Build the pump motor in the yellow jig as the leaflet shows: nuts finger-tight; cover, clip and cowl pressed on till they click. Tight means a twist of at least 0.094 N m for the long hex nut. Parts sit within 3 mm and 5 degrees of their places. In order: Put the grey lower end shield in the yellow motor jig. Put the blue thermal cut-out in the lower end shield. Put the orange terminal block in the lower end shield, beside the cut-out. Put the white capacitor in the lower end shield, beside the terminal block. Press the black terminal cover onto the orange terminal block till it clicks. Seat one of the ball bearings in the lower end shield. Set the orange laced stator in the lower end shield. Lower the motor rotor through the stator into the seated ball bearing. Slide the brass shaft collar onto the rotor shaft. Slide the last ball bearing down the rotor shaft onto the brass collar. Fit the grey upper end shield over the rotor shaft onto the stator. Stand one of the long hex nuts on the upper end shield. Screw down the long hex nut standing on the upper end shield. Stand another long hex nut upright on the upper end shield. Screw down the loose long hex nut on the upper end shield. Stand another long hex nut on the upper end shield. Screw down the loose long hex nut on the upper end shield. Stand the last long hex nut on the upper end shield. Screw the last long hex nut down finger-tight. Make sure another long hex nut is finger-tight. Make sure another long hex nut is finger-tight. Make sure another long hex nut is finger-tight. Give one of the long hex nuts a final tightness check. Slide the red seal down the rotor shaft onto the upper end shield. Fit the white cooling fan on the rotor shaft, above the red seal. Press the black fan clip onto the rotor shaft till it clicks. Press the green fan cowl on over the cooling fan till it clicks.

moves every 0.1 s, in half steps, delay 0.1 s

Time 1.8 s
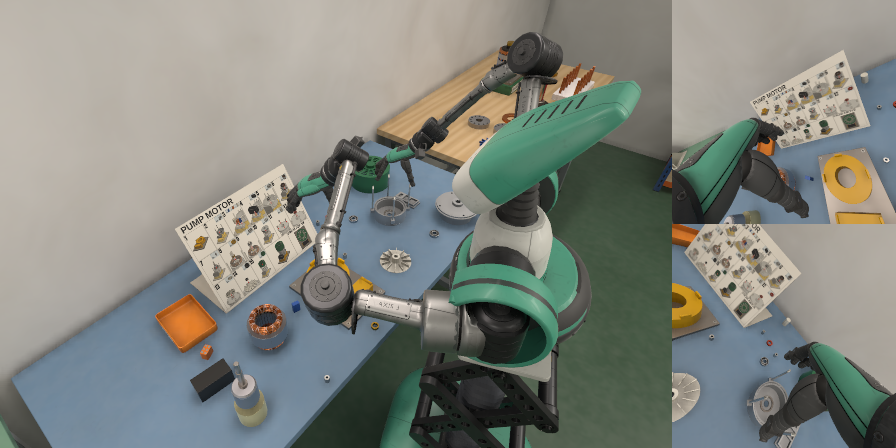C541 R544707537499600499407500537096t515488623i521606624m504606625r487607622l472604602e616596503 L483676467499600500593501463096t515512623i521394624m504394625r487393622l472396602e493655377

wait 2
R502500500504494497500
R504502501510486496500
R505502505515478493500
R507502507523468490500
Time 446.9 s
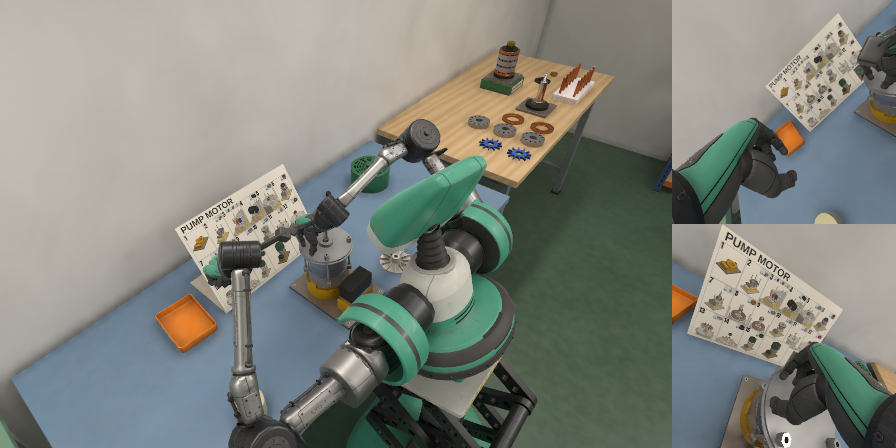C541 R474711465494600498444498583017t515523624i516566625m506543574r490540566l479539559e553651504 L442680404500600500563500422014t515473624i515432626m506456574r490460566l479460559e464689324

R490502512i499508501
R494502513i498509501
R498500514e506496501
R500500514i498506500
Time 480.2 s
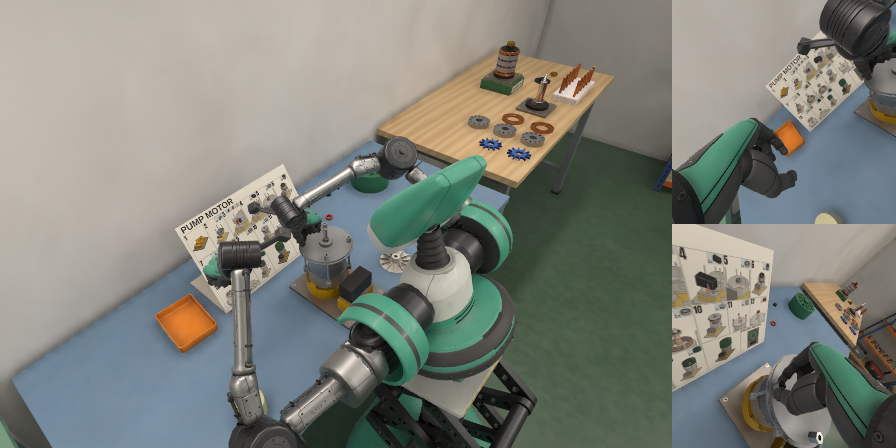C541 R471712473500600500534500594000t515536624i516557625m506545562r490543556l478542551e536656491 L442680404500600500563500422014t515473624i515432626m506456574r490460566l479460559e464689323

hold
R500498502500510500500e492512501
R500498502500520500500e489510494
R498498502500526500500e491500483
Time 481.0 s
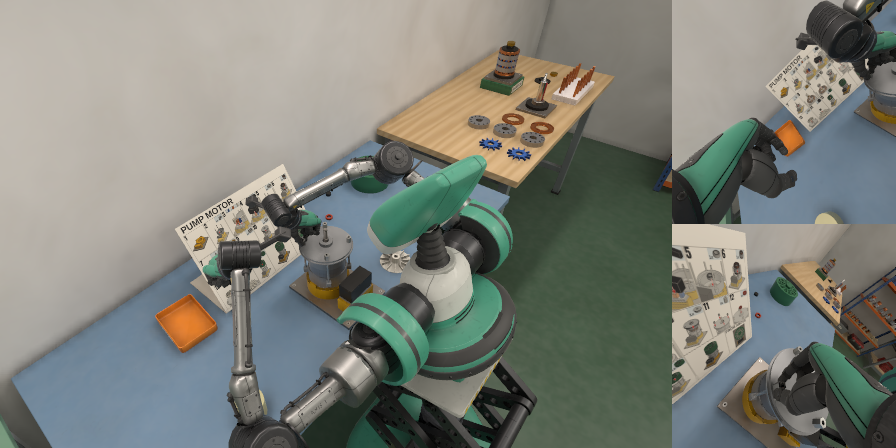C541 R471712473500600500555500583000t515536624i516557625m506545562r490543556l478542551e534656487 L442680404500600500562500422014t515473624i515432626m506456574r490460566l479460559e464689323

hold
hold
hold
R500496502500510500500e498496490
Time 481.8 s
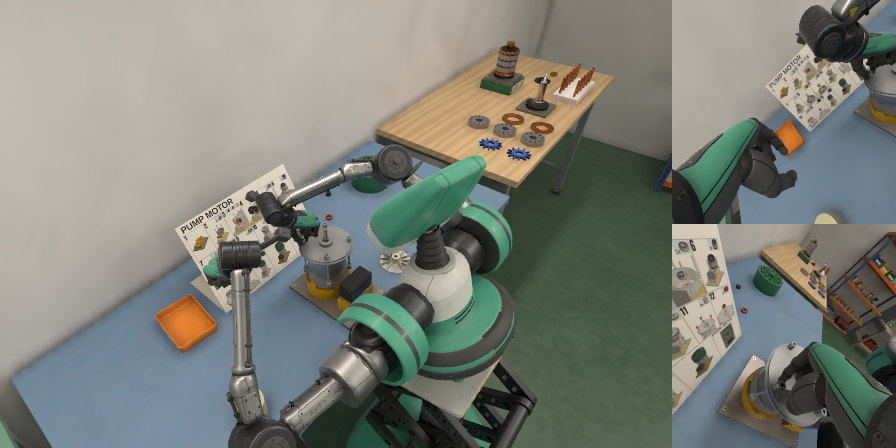C541 R471712473500600500570500572000t515537624i516557625m506545562r490543556l478542551e532655482 L442680404500600500563500422014t515473624i515432626m506456574r490460566l479460559e464689324

R501496504500524500500e495496479
R501496504500516500500
hold
hold
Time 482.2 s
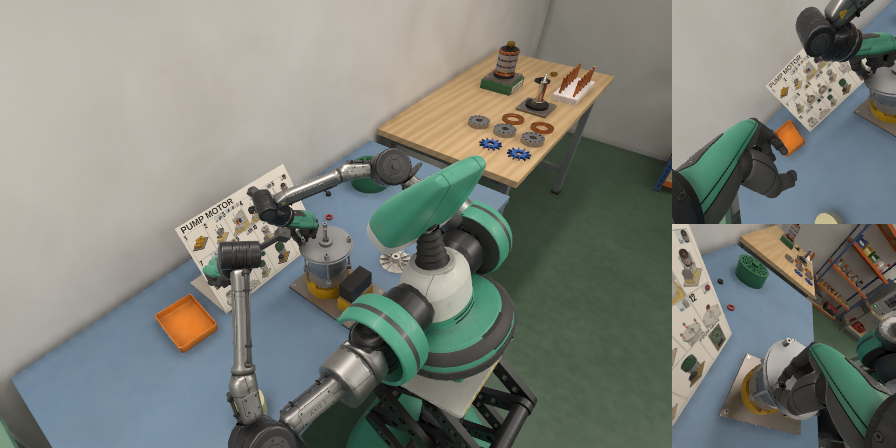C541 R471712473500600500579500561000t514537624i516557625m506545562r490543556l478542551e531655478 L442681404500600500563500422014t515473624i515432626m506456574r490460566l479460559e464690324

R500496502500510500500e498498490
R500496502500520500500e497496482
R500496502500524500500e496496478
R501496504498524500500e497496480
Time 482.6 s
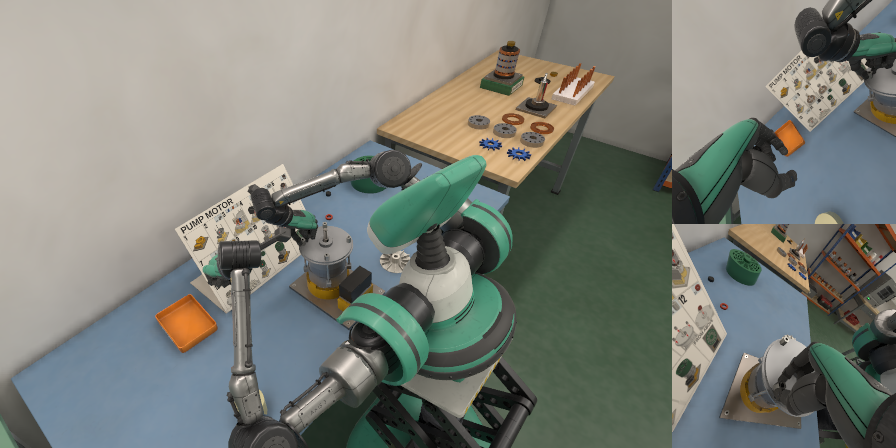C541 R471712473500600500584500554000t514537624i516557625m506545562r490543556l478542551e531654477 L442680404500600500563500422014t515473624i515432626m506456574r490460566l479460559e464689324

R501496504498524500500e497498480
R500496502500522502500e496496478
R500496502500514502500t510542476
R500496502500506500500
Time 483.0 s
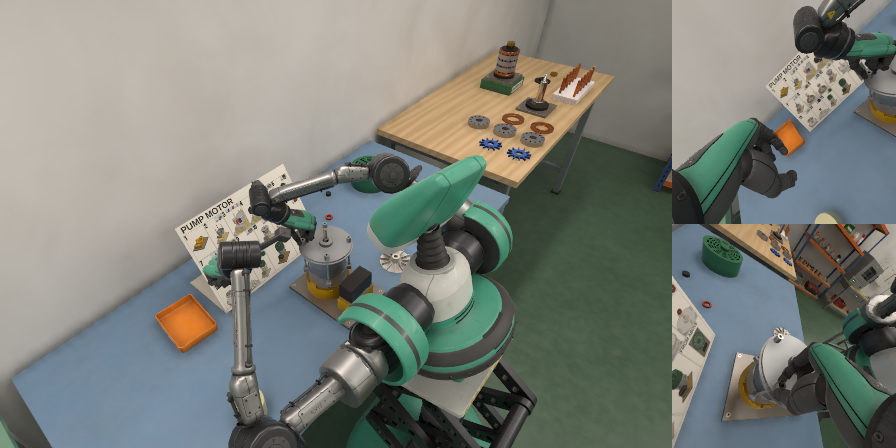C541 R471712473500600500592500540000t514537624i516558625m506545562r490543556l478542551e530654472 L442681404500600500562500422014t515473624i515432626m506456574r490460566l479460559e464689323

hold
hold
R500500500
hold
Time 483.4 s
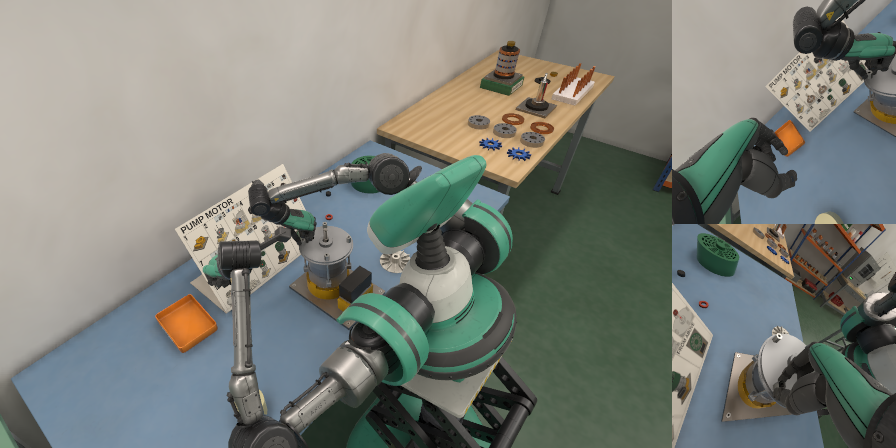C541 R471712473500600500592500539000t515537624i516558625m506545562r490543556l478542551e530654472 L442680404500600500563500422014t515473624i515432626m506456574r490460566l479460559e464689324

hold
hold
R500500500
hold
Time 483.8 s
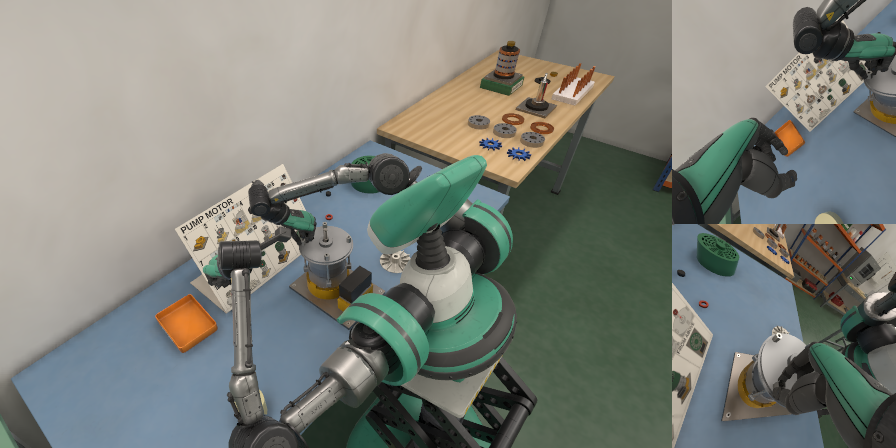C541 R471712472500600500592500539000t517537624i516558625m506545562r490543556l478542551e530654472 L442680404500600500562500422014t515473624i515432626m506456574r490460566l479460559e464689323

hold
Rt506540476i509461475
Rt506539478i509462477
Rt502520492i504480492
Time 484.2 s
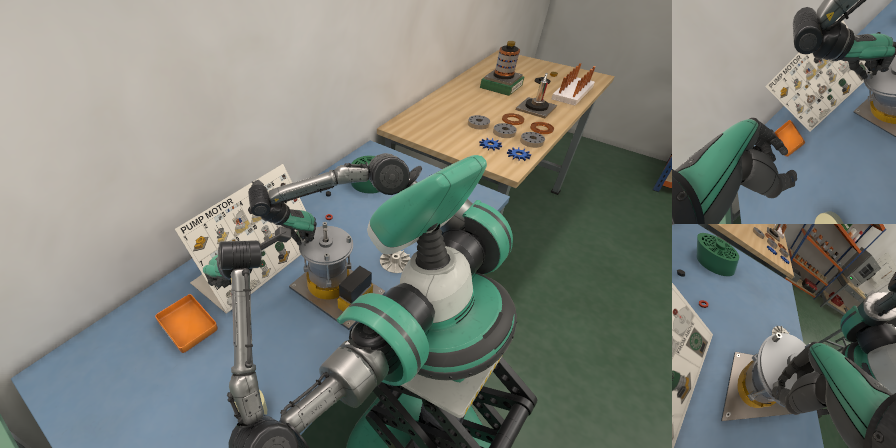C541 R471712472500600500592500539000t518537624i516558625m506545562r490543556l478542551e530654472 L442680404500600500563500422014t515473624i515432626m506456574r490460566l479460559e464689323

Rt499500500i500500501
Rt500499500i499501500
Rt501499500i497501499
Rt501499500i499501499
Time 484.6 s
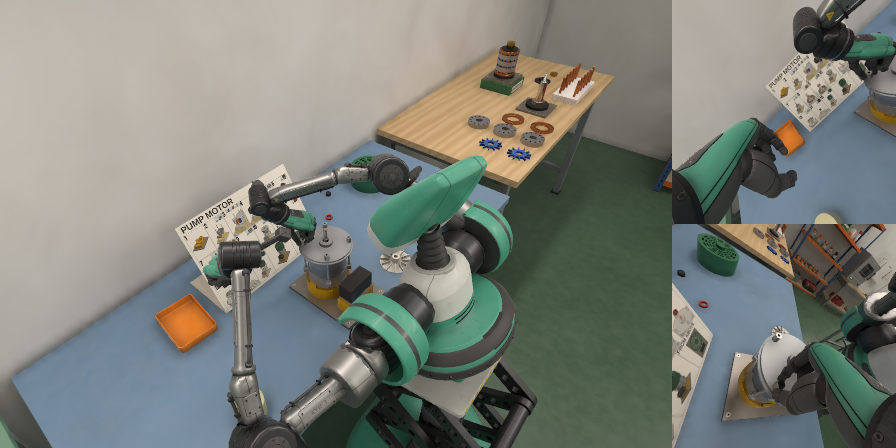C541 R471712472500600500592500539003t516535625i516560626m506545562r490543556l478542551e530654472 L442680404500600500563500422014t515473624i515432626m506456574r490460566l479460559e464689323

Rt501497499i499502499
Rt500490499i499509499m500500502r500499502l500499501
Rt499487500i499512500m500499507r500498506l501498505
Rt498490500i499509500m500499505r500499505l500499504
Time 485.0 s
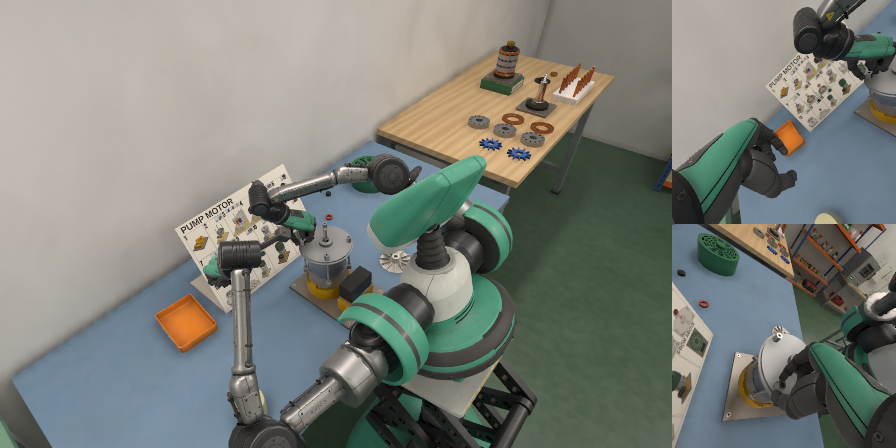C541 R471712472500600500592500539011t517529624i515566625m506545563r490542557l478541551e530654472 L442680404500600500563500422014t515473624i515432626m506456574r490460566l479460559e464689324

Ri500503500m500499508r500499503l501499506
Rt499499500m500500506r500498504
Ri500499500l501499504
hold
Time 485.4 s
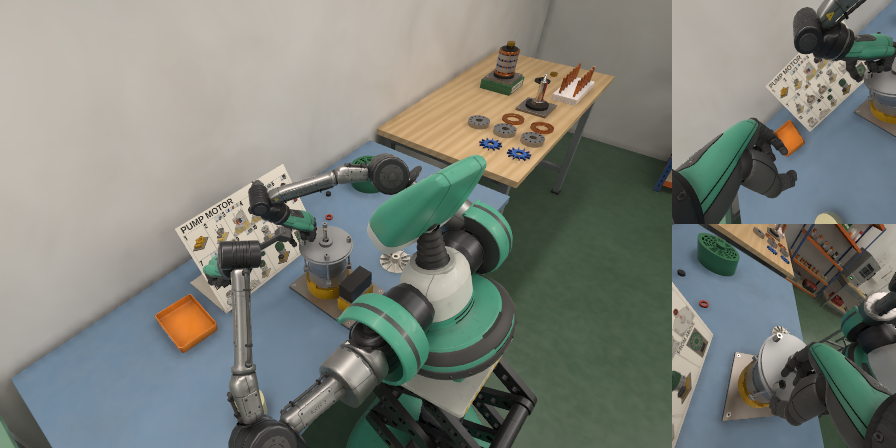C541 R471712472500600500592500539021t515522624i515572625m506543572r490540563l479539558e530654472 L442680404500600500563500422014t515473624i515432626m506456574r490460566l479460559e464689324

Rm500500501r500500502
hold
Rr500501501
R500498502500496500500r500501501
R501496504500488500500
R503496504500480500500e508494513
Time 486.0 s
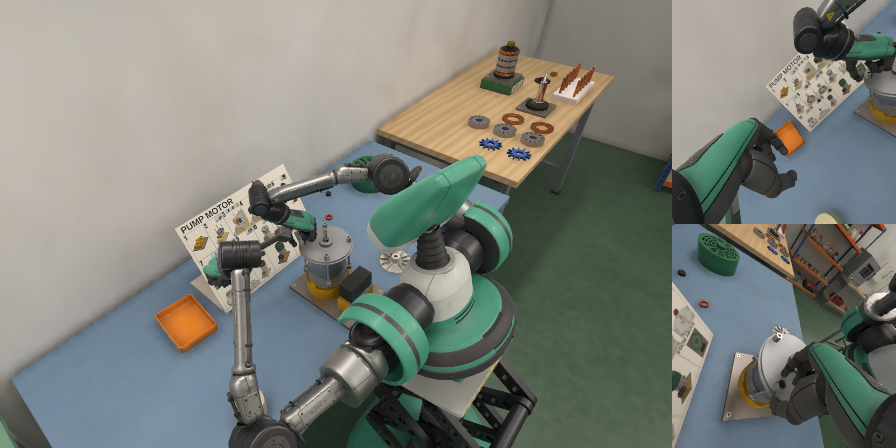C541 R471712473500600500592500540021t515522624i515571625m506543574r490540566l479539559e530654472 L442680404500600500563500422014t515473624i515432626m506456574r490460566l479460559e464689324

R502496502500472500500e509494521
R500498502500464500500e510496525
R500498500500462500500e512494524
R500500500500462500500e512496524
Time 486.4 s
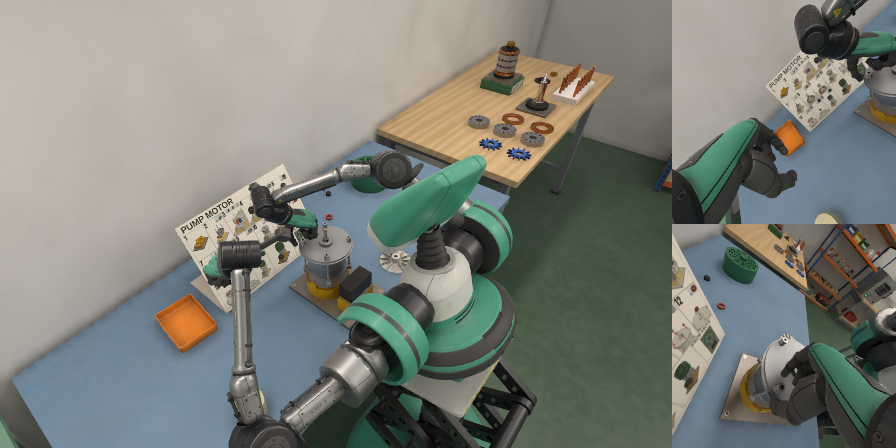C541 R471712473500600500583500556021t515522624i515571625m506543574r490540566l479539559e531653475 L442680404500600500563500422014t515473624i515432626m506456574r490460566l479460559e464689323

R500498500500462500500e512496526
R502500500500460500500e511500531
R502500500500460500500e511502533
R500500500500460500500e511506533
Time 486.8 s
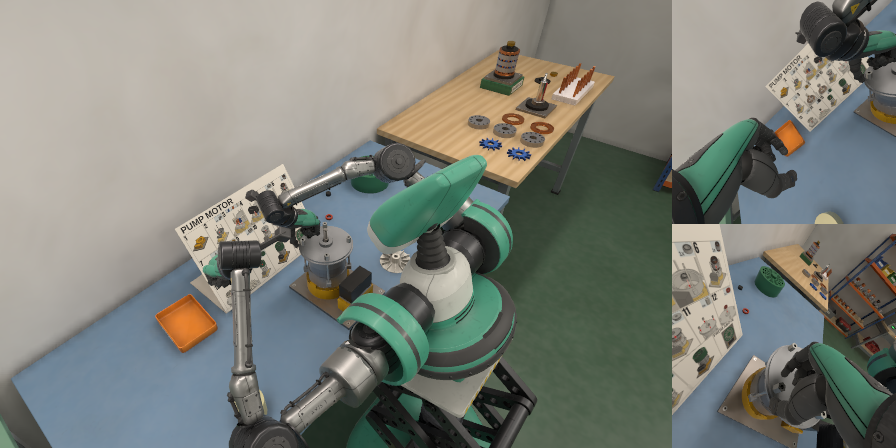C541 R471711473500600500564500577021t515522624i515571625m506543574r490540566l479539559e534652481 L442680404500600500563500422014t515473624i515432626m506456574r490460566l479460559e464689323

R500498500500462500500e512508535
R500498500500462500500e512510537
R502500500500462500500e512510535
R502500500500462502500
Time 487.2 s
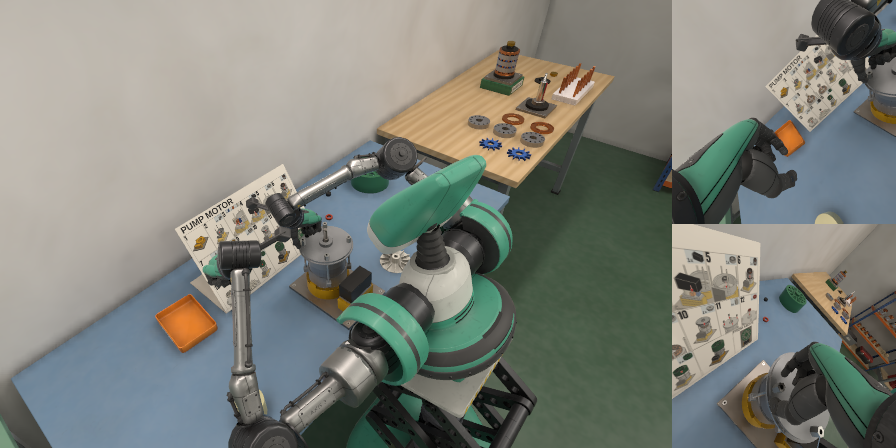C541 R471711473500600500540500592021t515522624i515571625m506543574r490540566l479539559e536654488 L442680404500600500563500422014t515473624i515432626m506456574r490460566l479460559e464689323

R500500500500462502500e523484515
R500496500500460500500
R502498500500460500500
R502498498500462500500e523488517
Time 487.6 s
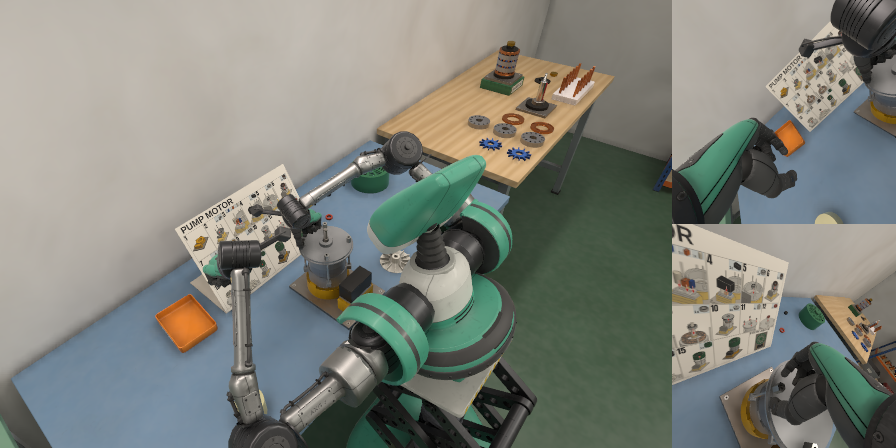C541 R471711473500600500513500599021t515522624i515571625m506543574r490540566l479539559e540652492 L442680404500600500562500422014t515473624i515432626m506456574r490460566l479460559e464689324

R500500500500462500500
R502500500500462500500
R503500495500460500500
R505498495500460500500
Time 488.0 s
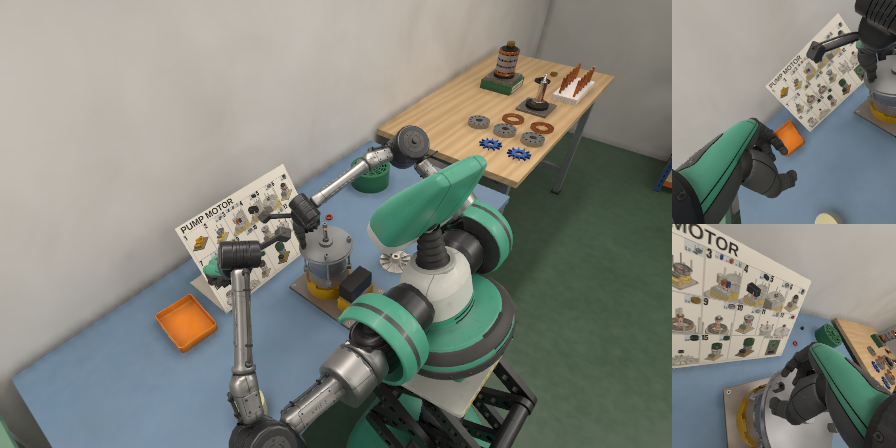C541 R471711473500600500486500599021t515522624i515571625m506543574r490540566l479539559e545650496 L442680404500600500562500422014t515473624i515432626m506456574r490460566l479460559e464689323

R505498495500462500500e522510533
R505498495500464500500
R503500495500466500500
R503500495500470500500
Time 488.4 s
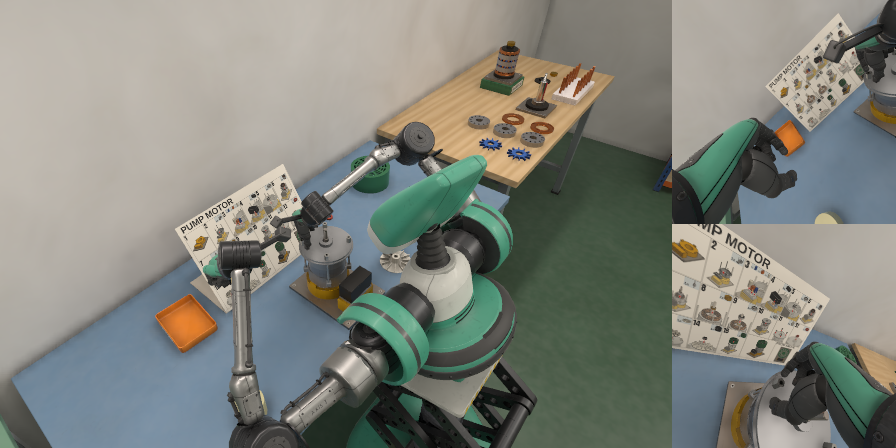C541 R472711472500600500459500591021t515522624i515571625m506543574r490540566l479539559e549652502 L442680404500600500563500422014t515473624i515432626m506456574r490460566l479460559e464689323

R502500498498478500500
R502500500498488502500
R502500500
hold
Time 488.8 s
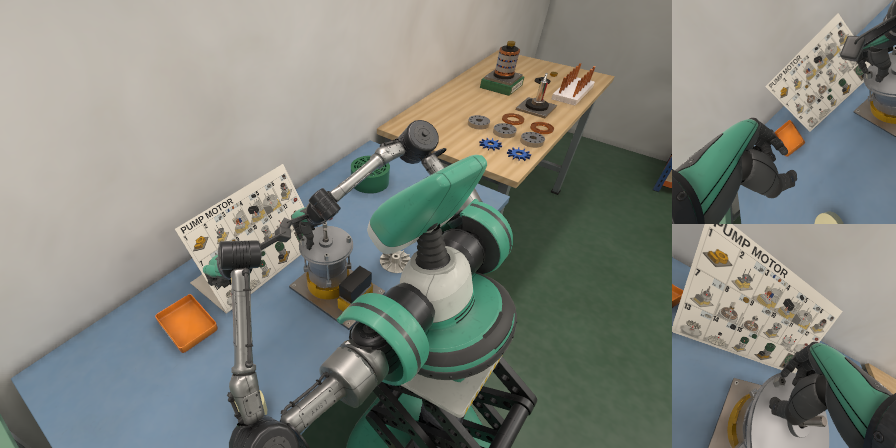C541 R472711472500600500445500583021t515522624i515571625m506543574r490540566l479539559e553653506 L442680404500600500563500422014t515473624i515432626m506456574r490460566l479460559e464689323

hold
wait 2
R501500496
R505502491
R506502489
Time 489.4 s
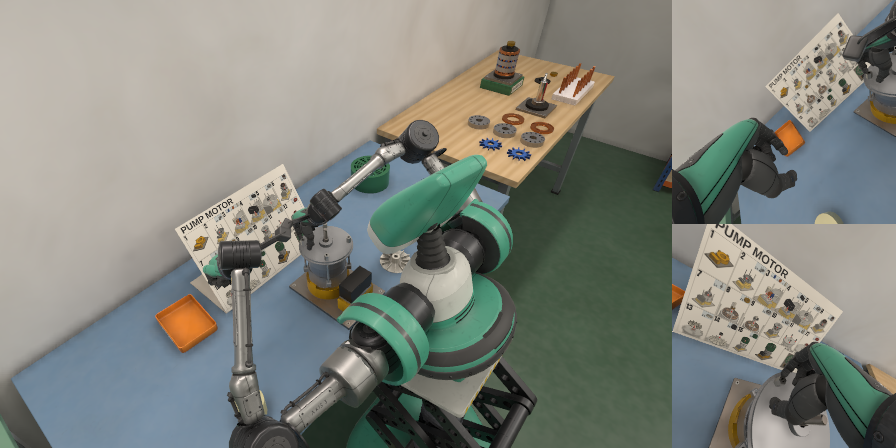C541 R473711471500600500445500583021t515522624i515571625m506543574r490540566l479539559e553652506 L442680404500600500563500422014t515473624i515432626m506456574r490460566l479460559e464689323

R507500493
R510500496i500498500
R514500498i500496500
R514500498
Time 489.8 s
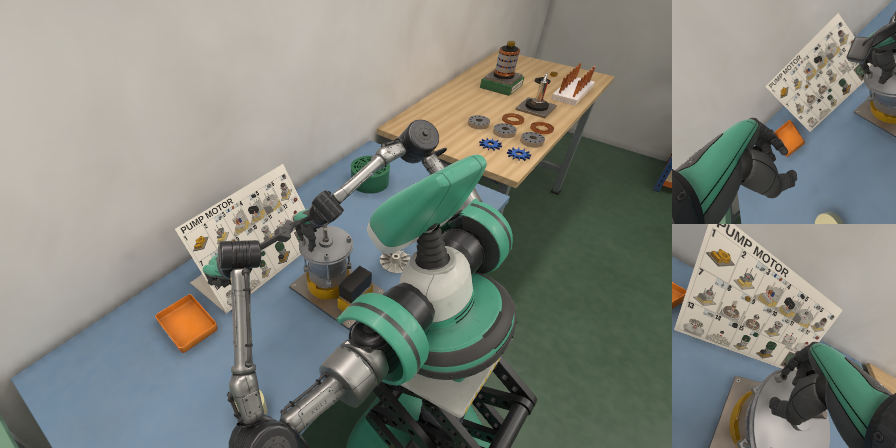C541 R474712470500600500445500583022t515522624i515575626m506543574r490540566l479539559e553652505 L442680404500600500562500422014t515473624i515432626m506456574r490460566l479460559e464689323

R511498494i501494500
R511498492
R509500491i501493499
R506500487i501492499
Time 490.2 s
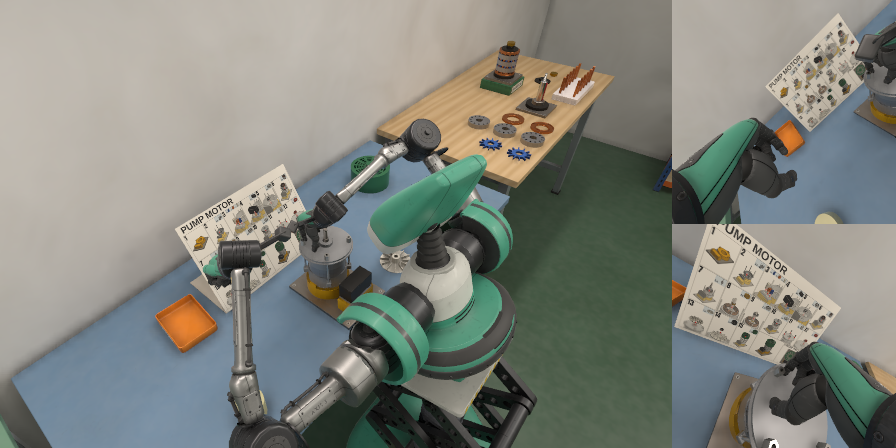C541 R476712469500600500445500583022t515522624i514575626m506543574r490540566l479539559e554652506 L442680404500600500562500422014t515473624i515432626m506456574r490460566l479460559e464689323

R504500485i501492498
R499498484i502492499
R495498485i502493499
R492498485
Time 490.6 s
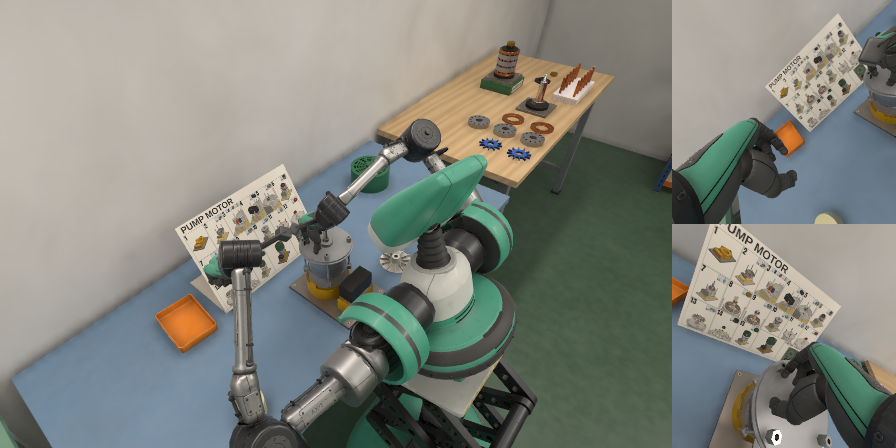C541 R477712467500600500445500584019t515522624i515568625m506543574r490540566l479539559e553651505 L442680404500600500562500422014t515473624i515432626m506456574r490460566l479460559e464689323

R490500489i501500500
R489502496i500502500
R489500498i499504501
R488500500i499506501
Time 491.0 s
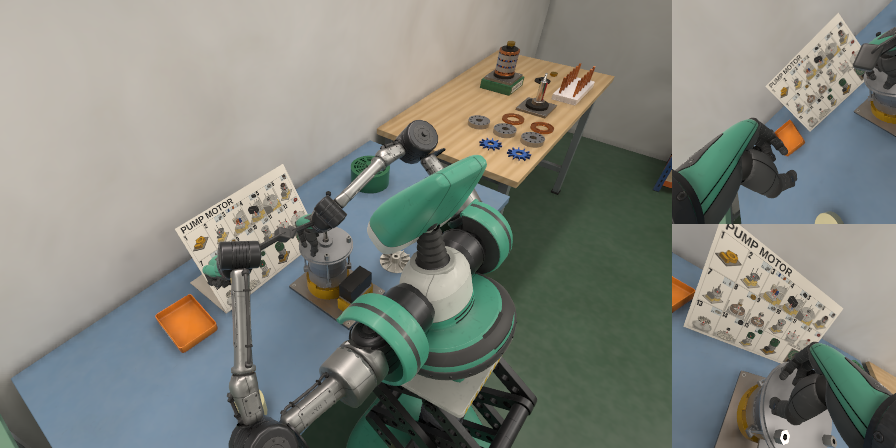C541 R475712465500600500445500583017t515522624i516565624m506543574r490540566l479539559e551651504 L442680404500600500563500422014t515473624i515432626m506456574r490460566l479460559e464689323

R488500504i499507501
R489500508i499507501
R491500509i499508501
R494500513i498507501
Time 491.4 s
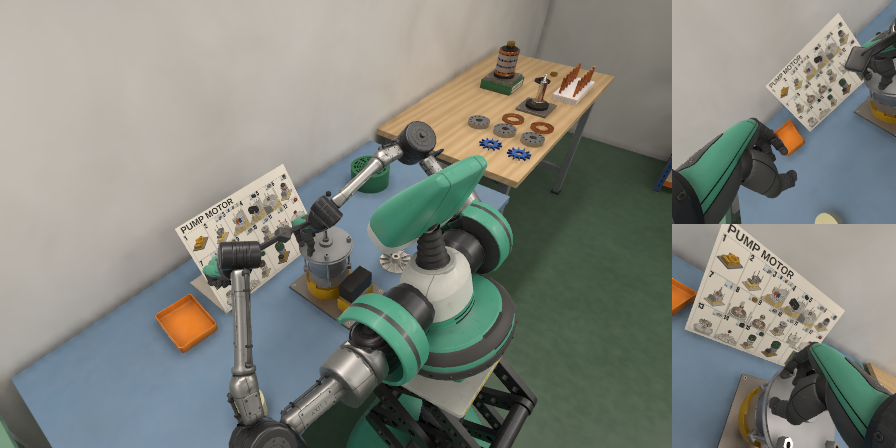C541 R473712465500600499444500583019t515522624i516568625m506544574r490540566l479539559e550652503 L442680404500600500563500422014t515473624i515432626m506456574r490460566l479460559e464689323

R498500514i498507501
R499500516
R503500516
R507500515
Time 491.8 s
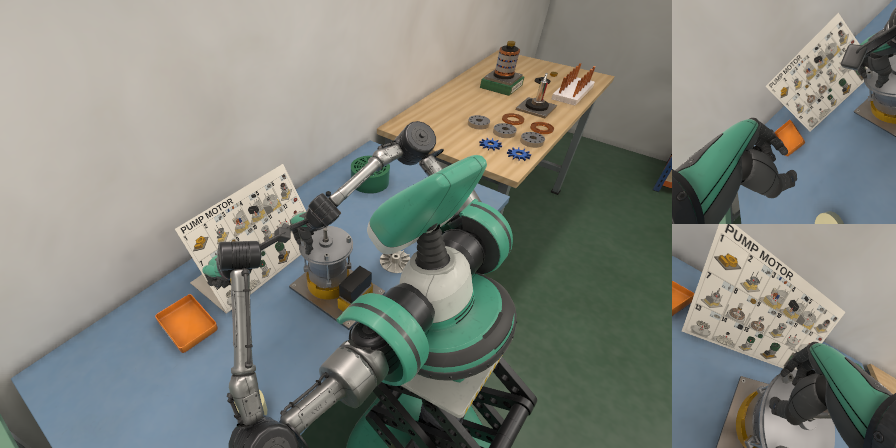C541 R472712468500600500444500583022t515522624i515574626m506544574r490540566l479539559e550652504 L442680404500600500563500422014t515473624i515432626m506456574r490460566l479460559e464689323

R510500513
R511498508i499498499
R511498502i501496499
R512500500i501496499
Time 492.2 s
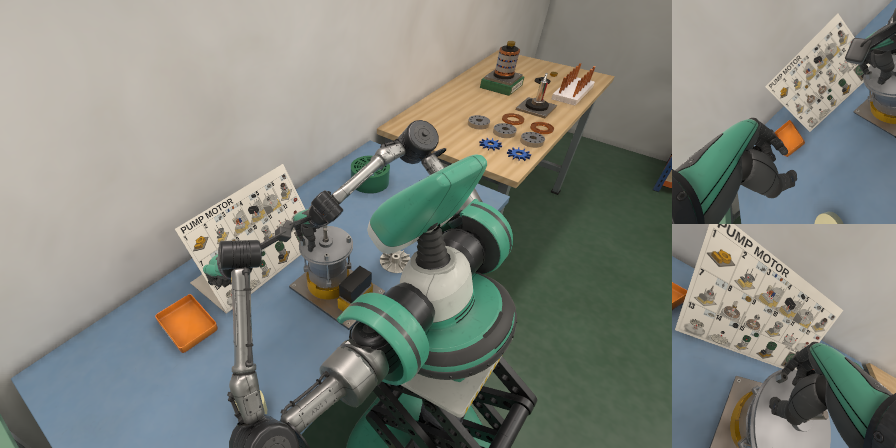C541 R474712470499600499445500583023t515522624i514575626m506544574r490540566l479539559e552653505 L442680404500600500562500422014t515473624i515432626m506456574r490460566l479460559e464689323

R512500498i501495500
R514498496
R513498494i501493499
R511500490
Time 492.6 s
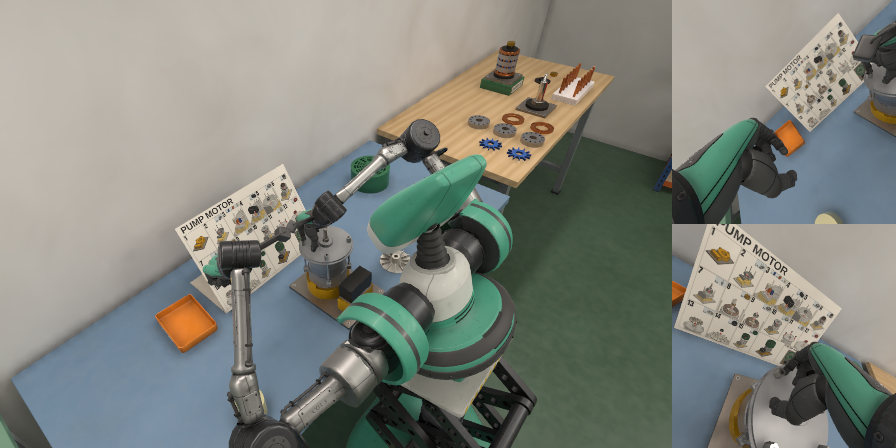C541 R476712470499600500445500583023t515522624i515576626m506544574r490540566l479539559e554652506 L442680404500600500563500422014t515473624i515432626m506456574r490460566l479460559e464689323

R506500487i501492499
R504498485i501493499
R499498484i501492499
R495498485
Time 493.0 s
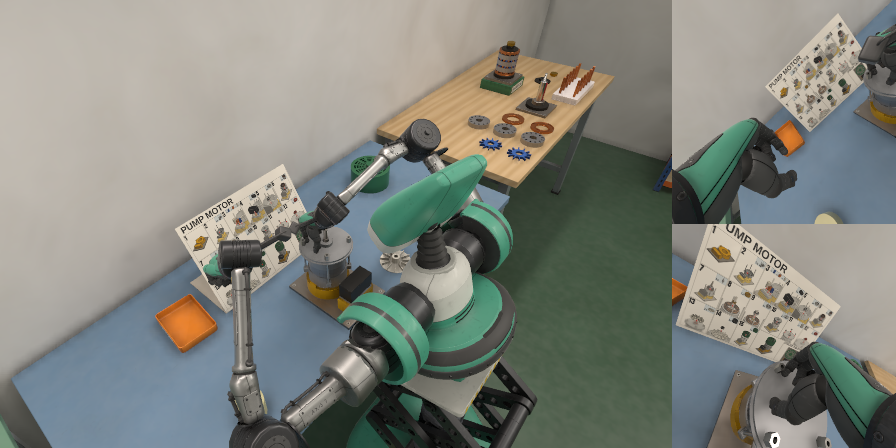C541 R477712468500600500445500584021t515522624i514572625m506543574r490540566l479539559e554652506 L442680404500600500562500422014t515473624i515432626m506456574r490460566l479460559e464689323

R492498485
R490500487i501498500
R489502492i501501501e492494487
R489500498i500503501
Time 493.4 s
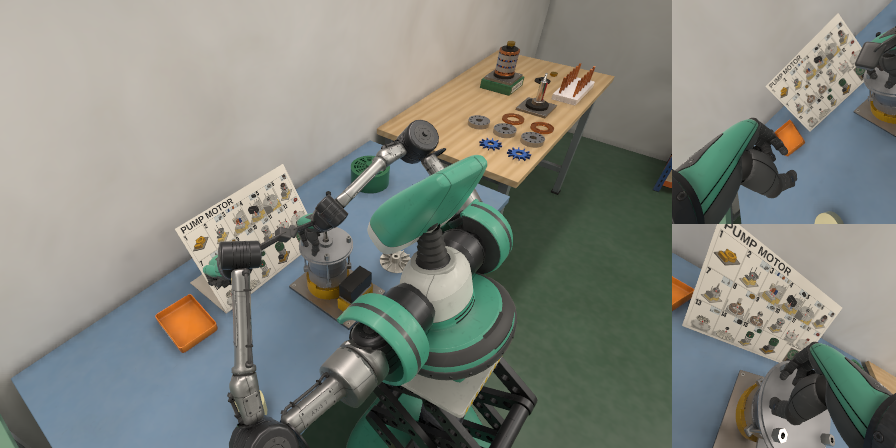C541 R476712465500600500445500583018t515522624i516565624m506543574r490540566l479539559e552652504 L442680404500600500563500422014t515473624i515432626m506456574r490460566l479460559e464689323

R490498500i500504501
R488500502i499505501
R489500506i499506501
R491502508i499506501
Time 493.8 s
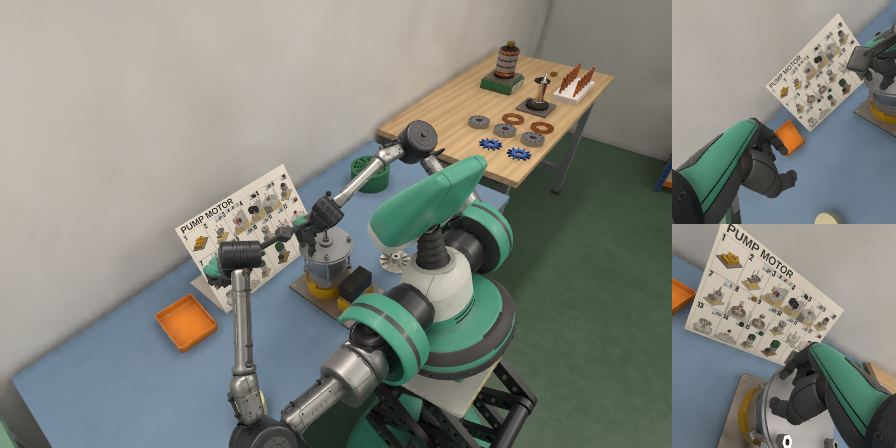C541 R473712465500600500445500583018t515522624i516567625m506544574r490540566l479539559e551651503 L442680404500600500563500422014t515473624i515432626m506456574r490460566l479460559e464689323

R494500511i499507500
R496500515
R499500516i498508500
R501500518i497510501
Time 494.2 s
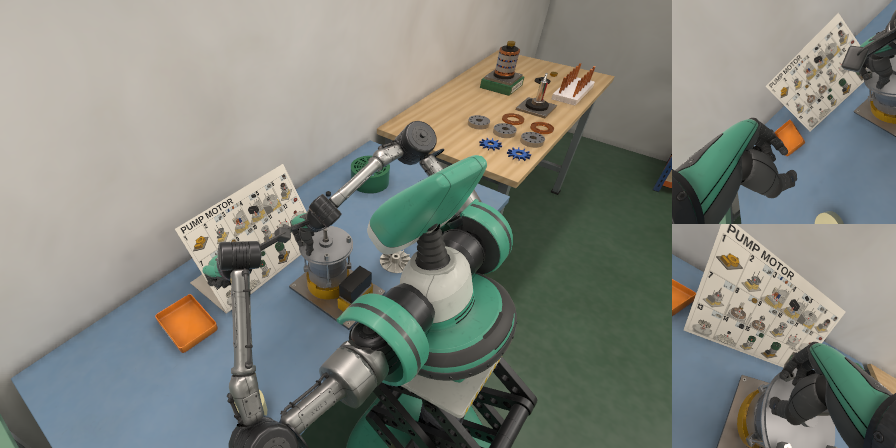C541 R472712466500600499444500583018t515522624i517566624m506544574r490540566l479539559e550652503 L442680404500600500563500422014t515473624i515432626m506456574r490460566l479460559e464689323

R502500502500500500500i497511501
Ri497511501
hold
Ri497507501
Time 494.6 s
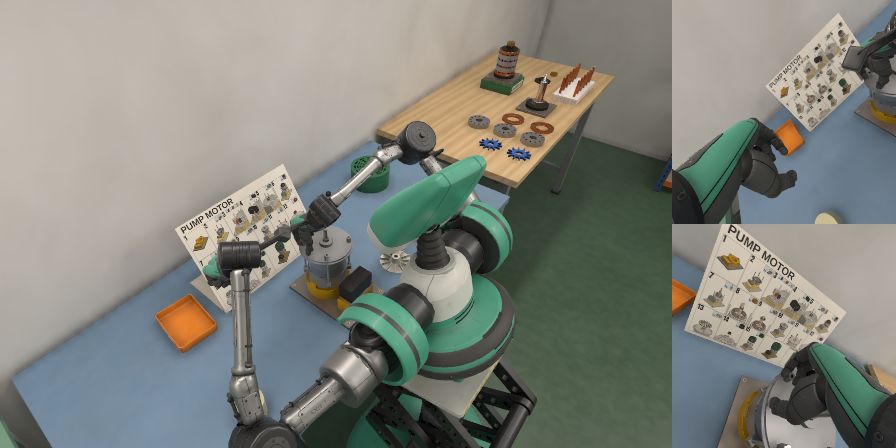C541 R472712466500600499444500583021t515522624i515572625m506544574r490540566l479539559e550652503 L442680404500600500563500422014t515473624i515432626m506456574r490460566l479460559e464689323

hold
hold
Ri499501500
R500498502i500497500
R495498509i500495500
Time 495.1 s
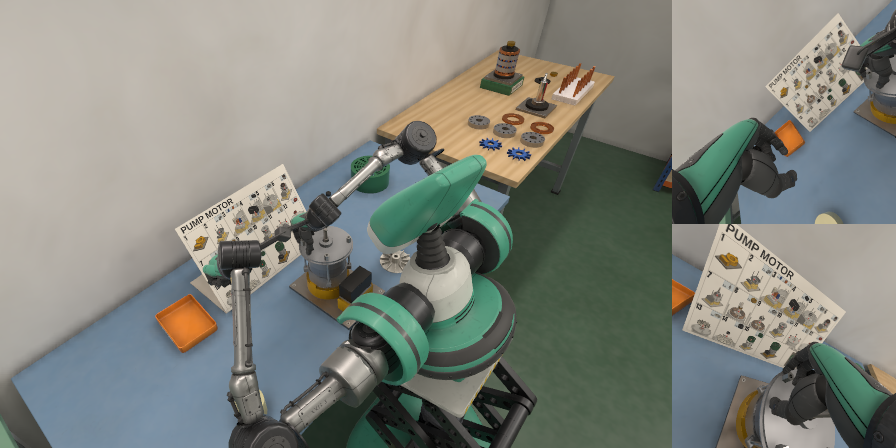C541 R472712467500600499444500583024t515522624i513579626m506544574r490540566l479539559e550652503 L442680404500600500562500422014t515473624i515432626m506456574r490460566l479460559e464689323

R495498517i500494499
R502500522i501495499
R510500523i501496499
R510500515i501498500
